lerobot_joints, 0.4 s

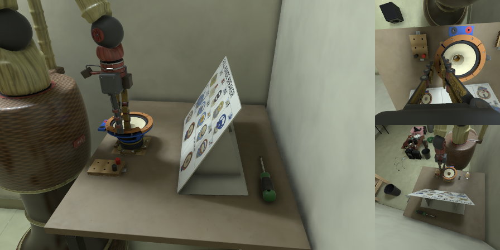R joints 6 -5 43 115 0 26 -17, 408 -35 118, 0 0 -100, -19 98 0, 18. Torso joints 244. Camera 828 -681 539, -26 83 -49, 95 30 -1
{"j1.pos": 5.5, "j2.pos": -4.7, "j3.pos": 42.9, "j4.pos": 115.2, "j5.pos": 0.3, "j6.pos": 26.1, "j7.pos": -16.9, "grip.pos": 13, "t1.pos": 243.6}

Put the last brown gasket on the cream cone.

{"j1.pos": 5.6, "j2.pos": -4.4, "j3.pos": 42.9, "j4.pos": 114.9, "j5.pos": 0.3, "j6.pos": 26.2, "j7.pos": -17.0, "grip.pos": 9, "t1.pos": 243.6}
